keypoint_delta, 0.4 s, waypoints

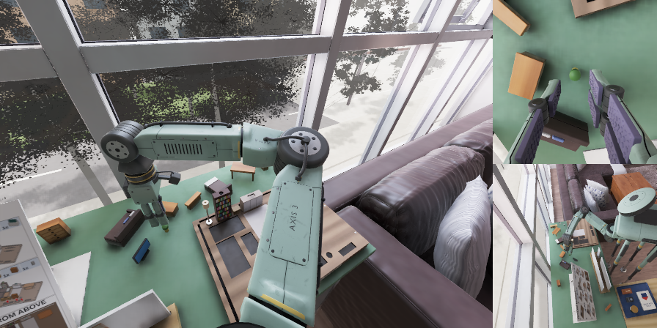R -252 446 346, 0 100 0, 23 0 -97, 34. Base. Head -4 37. Camera 531, 0 60 80, 100 0 0

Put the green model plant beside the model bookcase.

R500552500499500500499501500 B500500500
